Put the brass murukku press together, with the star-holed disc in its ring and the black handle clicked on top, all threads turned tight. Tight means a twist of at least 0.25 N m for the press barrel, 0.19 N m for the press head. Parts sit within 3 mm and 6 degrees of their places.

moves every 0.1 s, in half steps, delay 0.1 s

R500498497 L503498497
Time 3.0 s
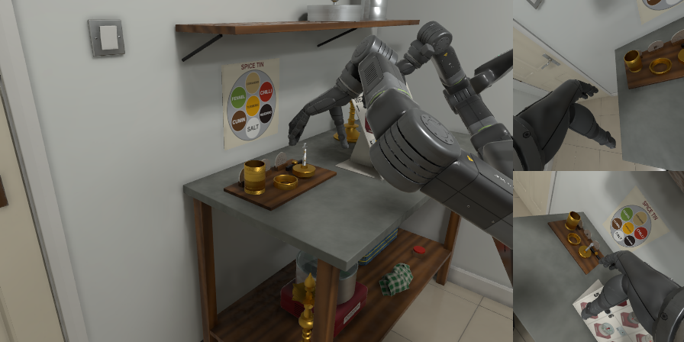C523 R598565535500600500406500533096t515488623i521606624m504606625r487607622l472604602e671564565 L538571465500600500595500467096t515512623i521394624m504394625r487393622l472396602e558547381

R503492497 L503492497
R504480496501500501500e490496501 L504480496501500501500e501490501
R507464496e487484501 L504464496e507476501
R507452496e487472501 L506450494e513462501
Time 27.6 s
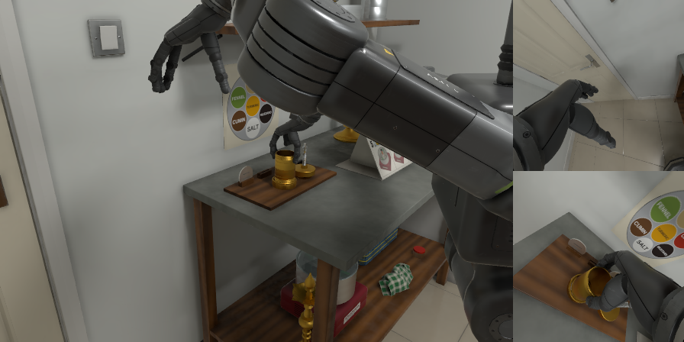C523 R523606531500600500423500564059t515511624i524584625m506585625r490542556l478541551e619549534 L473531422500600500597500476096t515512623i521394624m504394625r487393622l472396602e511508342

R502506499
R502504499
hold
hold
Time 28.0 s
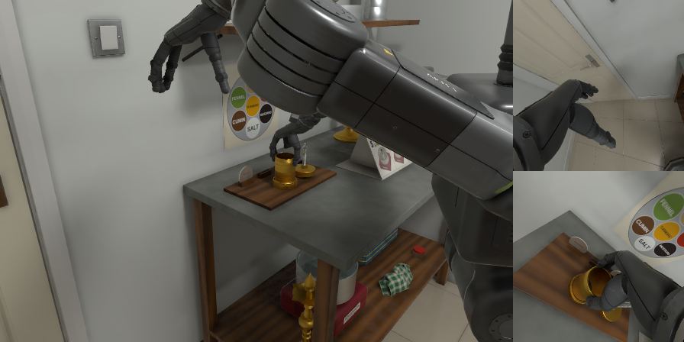C523 R523608531500600500423500564059t515510624i524584626m506585625r490543556l478541551e619549534 L473531422500600500597500476096t515512623i521394624m504394625r487393622l472396602e511508342

R502500496500524500500
R502504496500550500500
R502506496500578500500
R500506497500596500500
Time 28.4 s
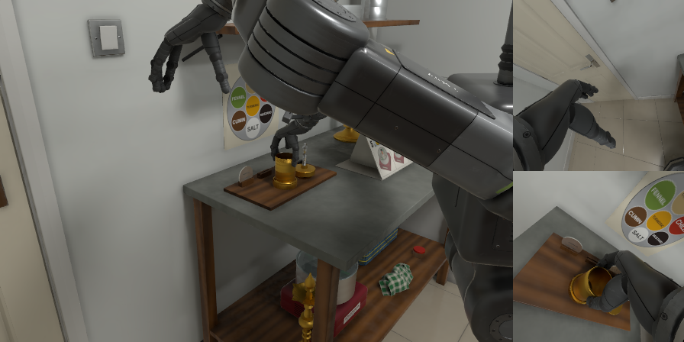C523 R523608531499600500439500580059t514511624i524584625m506585625r490543556l478541551e616550534 L473531422500600500597500476096t515512623i521394624m504394625r487393622l472396602e511508342

R500506497500606497500e400520491
R500506497500610497500
R502506496500610497500
R500506494499612498500e404510474
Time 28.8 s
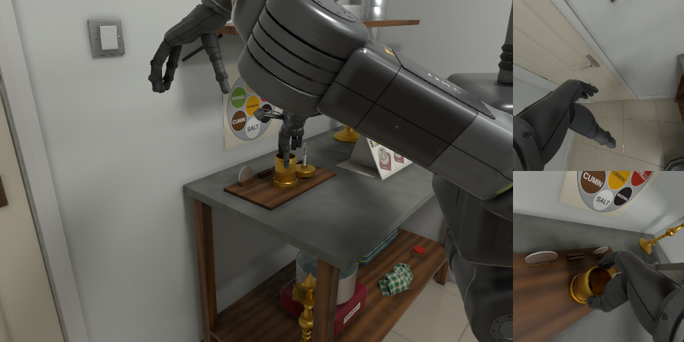C523 R523608532499600500507500600059t514511624i524584625m506585625r490543556l478541551e598554533 L473531422500600500597500476096t515512623i521394624m504394625r487393622l472396602e511508342

R500506494499612498500e413478475
R500506494500610497500e420452474
R502506496499610498500e430450473
R502506496499610498500e440464472
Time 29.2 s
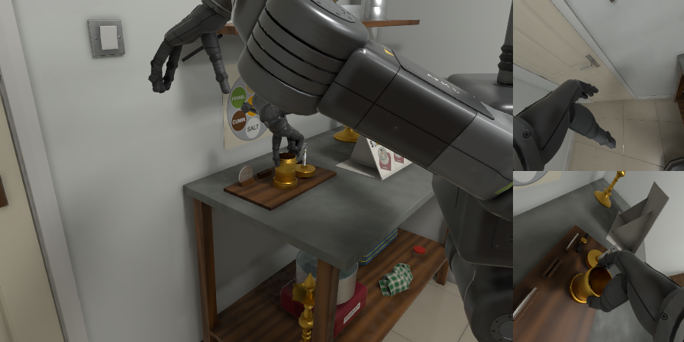C523 R523608532500600501575499567059t514512624i524585625m506586625r490543556l478541551e581550528 L473531422500600500597500476096t515512623i521394624m504394625r487393622l472396602e511508342

R502506496500610500500e454482476
R502506496500610500500e465490480
R502506496498612501500e474486485
R500504497498610501500
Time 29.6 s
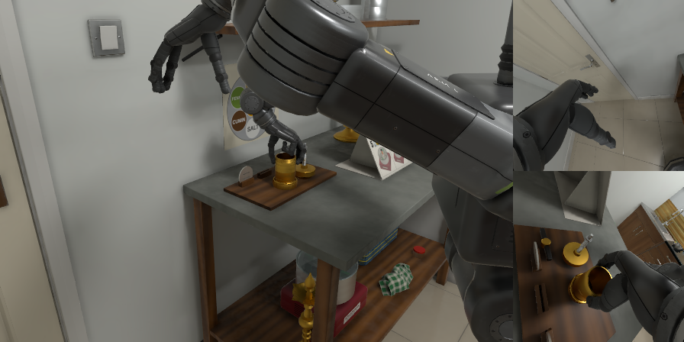C523 R523608532501600501600499497059t515511624i524585625m506586625r490543556l478541551e571545524 L473531422500600500597500476096t515512623i521394624m504394625r487393622l472396602e511508342

R500504497498610501500e503508503
R499506496498610501500
R500506497498612501500
R500504497498612501500
